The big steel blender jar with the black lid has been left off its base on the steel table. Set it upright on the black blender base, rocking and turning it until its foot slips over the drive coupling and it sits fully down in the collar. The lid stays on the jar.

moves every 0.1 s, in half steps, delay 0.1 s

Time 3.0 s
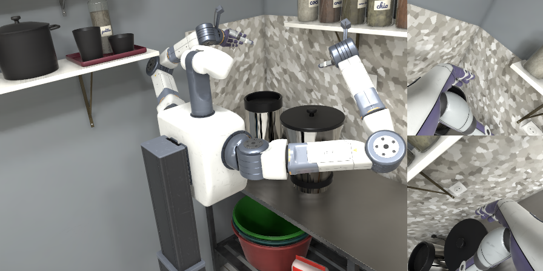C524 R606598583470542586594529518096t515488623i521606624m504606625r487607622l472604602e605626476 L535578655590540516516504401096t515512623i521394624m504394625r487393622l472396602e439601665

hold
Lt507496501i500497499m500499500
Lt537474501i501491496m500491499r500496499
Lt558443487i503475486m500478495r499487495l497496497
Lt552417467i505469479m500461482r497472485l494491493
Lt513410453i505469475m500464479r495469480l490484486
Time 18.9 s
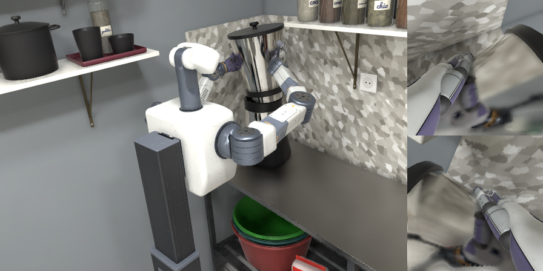C524 R564608715449491585585508552030t558603574i527644596m505653602r482645598l462623585e573631582 L542611727596472494488483402028t551395574i527356596m504346601r483355598l461378586e453682668

R430506519500498497500l498495505 L503496489504514502500
R434508517501500499500e471514524 L508498488504514502500l499504504
R443504512503498500500t497498504l498496505e475516520 L518498481506514503500t499505509e497490506
R453504505503496503500e472538520 L528496471505512506500t499505509l499504505e500486508
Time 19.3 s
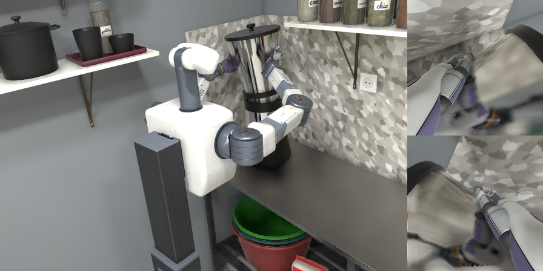C524 R560610716453491588587508548029t556604574i527644596m505653602r482645598l461622586e571634583 L539613730595472489484483403028t550394574i527356596m504346601r483355598l461378586e448681669

R460506501504494504500t498498505l499496505e455580525 L535494464508512509500e505484509
R473512500505492506500l499494506e460574518 L542498463508508512500l500503504e515488505
R481518504507488507500l499493507e487530504 L548504461508504512500t499506508l501503503e525496501
R481518506505482506500l499493507e506494497 L547508456507498510500e528504495
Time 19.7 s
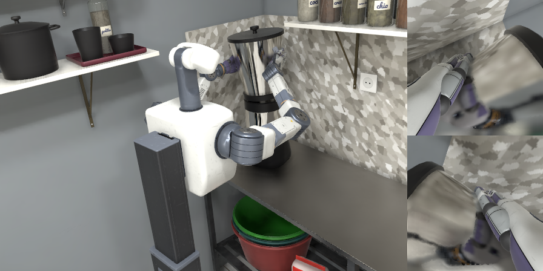C524 R563614714454487588587511548029t556604574i527644596m505653602r482645598l460623585e568647584 L542615728597478488484485402028t549394574i527356596m504346601r483355598l459377585e447680670

R476514506504480504500t499497505l500495505e510476499 L541508456505496509500t501507508l502503503
R467506509503484503500t500497505l500497503e501476504 L534506463504500504500t501506509l501504504
Rt499497505l500497503e491484508 L527504470501504501500t499505509
Rt497498505 Ll499504505
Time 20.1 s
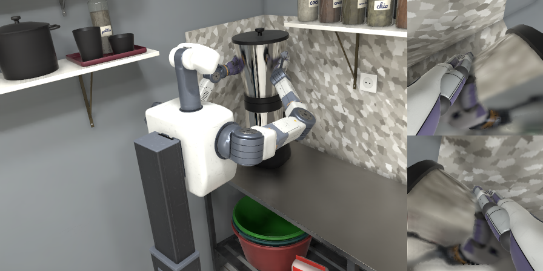C524 R567617713448482584583513554030t558603574i527644596m505653602r482645598l461622586e572647581 L545616726598482493491487401029t552395574i527356596m504346601r483355598l462377585e450682668

Rt495498505l499497503 Lt497505509l498505505
Rl498497502 Lt499506509l498504505
Rt495498506 Ll498504504
Rt498497505l498498502 Ll498504504
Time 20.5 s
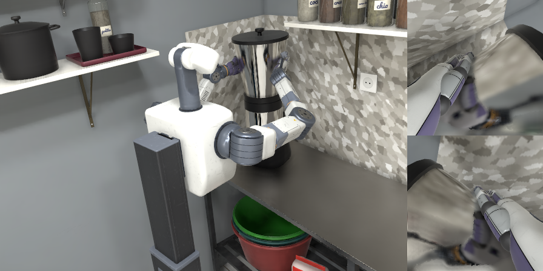C524 R567617714448483584583513554030t556603574i527644596m505653602r482645598l461622586e572646581 L544617726598482494491487401029t552395574i527356596m504346601r483355598l461377585e450682668

Rt499497505 Lt498506509l497504504
R460494510t498498505 L523500478t497506510
R480492496 L506500486t497505509
R501492480t496498505l498497503 L483500497t496505509
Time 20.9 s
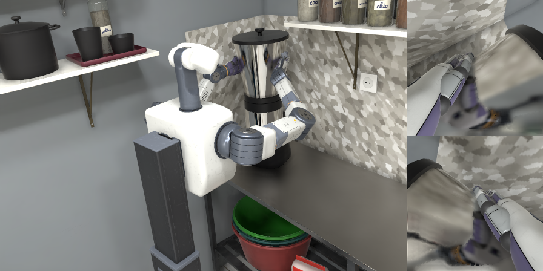C524 R567617713448482584583514554031t559603574i527644596m505653602r482645598l460623585e572647581 L544617726598482493491487401029t551395575i527356596m504346601r483355598l460378586e450682668

R516494455t494499504 L456500494
R521498429t494500503e557512438 L433500481t497503504l500499499
R498504409t499502498l501501499e555536430 L427500448t504499498l501497497
R465506404t501503496l502503497e538558432 L438506418t507497494l502497496
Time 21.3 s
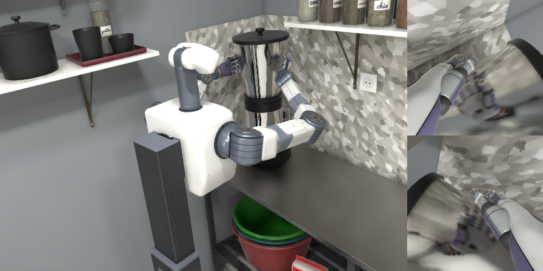C524 R570617702446483583582513556032t552601579i527644596m505653602r482645598l458620588e580648573 L534617723598482491488487402034t548400583i527356596m504346601r483355598l459380588e441683668

R447512402t503502495 L443512406t507497493
R443514406 L445516406t504498494
R442520412t502500499e499572452 L450520408
R445520417e473594468 L455520413t501499498
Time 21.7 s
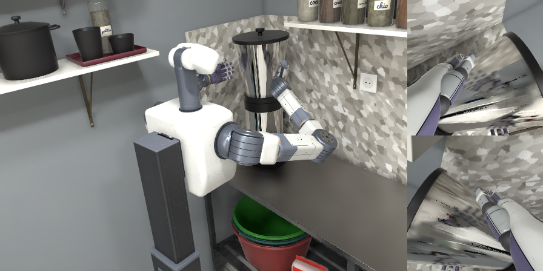C524 R559619682446483583582513556029t555604574i527644596m505653602r482645598l460623585e586661560 L522620703598482491489487402031t555397576i527356596m504346601r483355598l460378585e430691660

R452522427e447610481 L462522424
R460520442501498499500e434602491 L470520438
R479512468e454560494 L481512465
R493506490e482522498 Lt501500500
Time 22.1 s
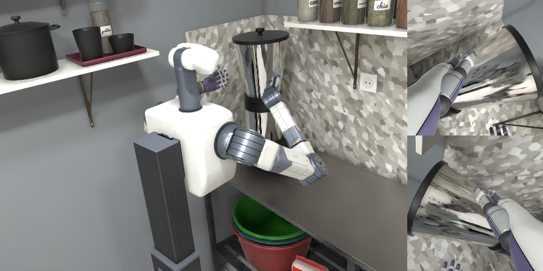C524 R549624667446483582582513556029t556604574i527644596m505653602r482645598l460623585e577682555 L514624688598482491488487402030t556396574i527356596m504346601r483355598l460378585e422698650

Re497504500
hold
Lt497499500
hold
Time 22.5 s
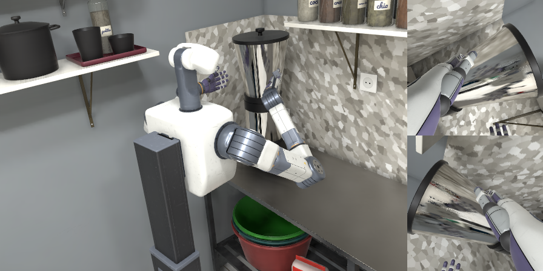C524 R549624667446483582582512557029t556604574i527644596m505653602r482645598l460623585e574685555 L514624688598482491488487402031t557397574i527356596m504346601r483355598l460378585e421699649

R497498497
Lt501500500
L500500500t501500500
hold
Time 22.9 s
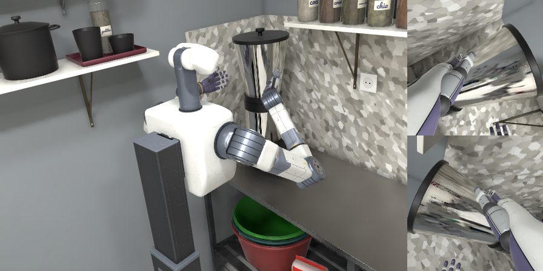C524 R549624667445483582581512557029t556604574i527644596m505653602r482645598l460623585e574685555 L514624688598482491488487402030t555396574i527356596m504346601r483355598l460378585e421699649

Lt501500500
Lt499500500
Lt501501500
Lt497499500
Lt499499500
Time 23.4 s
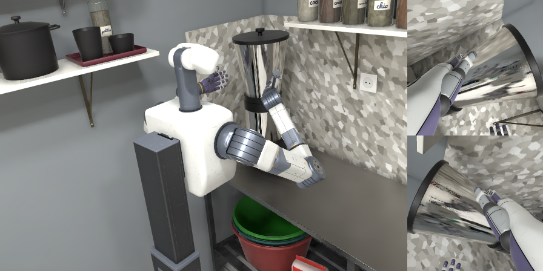C524 R549624667445483582581512557029t556604574i527644596m505653602r482645598l460623585e574685555 L514624688598482491488487402030t556396574i527356596m504346601r483355598l460378585e421699649

Lt500499500
Lt501500500
hold
Lt501500500
Lt501501500
hold
Lt499500500
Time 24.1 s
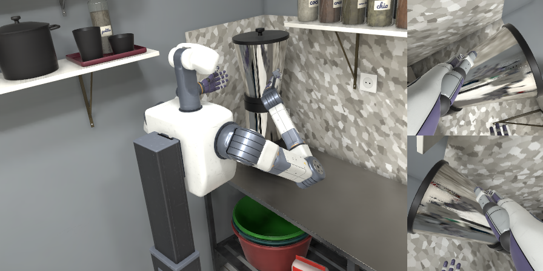C524 R549624667445483582581512557029t556604574i527644596m505653602r482645598l460623585e574685555 L514624688598482491488487402031t558397574i527356596m504346601r483355598l460378585e421699649

Lt498499500
hold
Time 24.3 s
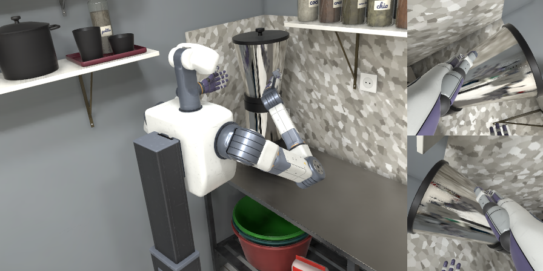C524 R549624667445483582581512557029t556604574i527644596m505653602r482645598l460623585e574685555 L514624688598482491488487402031t557397574i527356596m504346601r483355598l460378585e421699649

Lt499499500
hold
hold
hold
Lt501500500
hold
hold
Lt499500500
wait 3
Lt497499500
Lt500499500
Lt501500500
Lt501500500
hold
Lt501501500
done
